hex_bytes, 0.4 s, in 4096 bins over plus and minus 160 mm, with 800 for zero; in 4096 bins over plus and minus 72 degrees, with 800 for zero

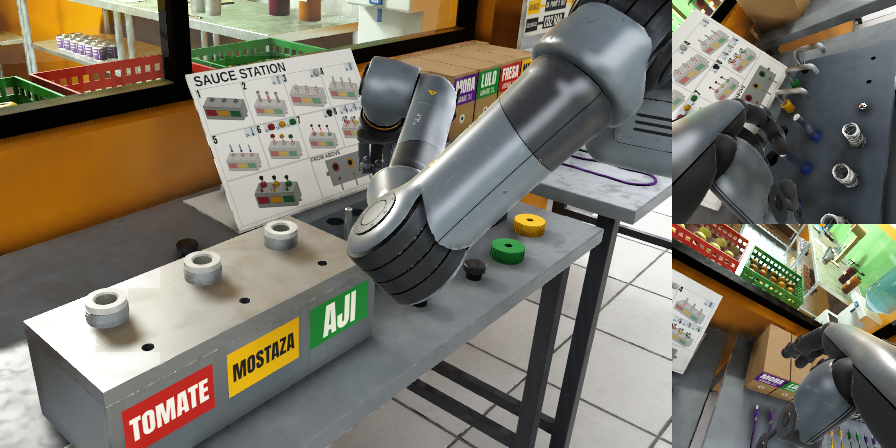R 348 76 1351, 0 100 -1, -49 1 87, 96, tips 17 -13 122, 29 106 123, 6 107 125, -18 107 121. L 89 420 1026, 0 100 -1, 5 -1 -100, 15, tips 18 -24 108, 26 -68 109, 6 -43 74, -13 -40 66. Base. Camera 543, 1 43 90, 100 -3 0

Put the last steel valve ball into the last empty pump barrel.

800800800800800800000800800800800800800800800800800800800BBA55F9688077FB863D65800800800800800800800800800800800800800800800
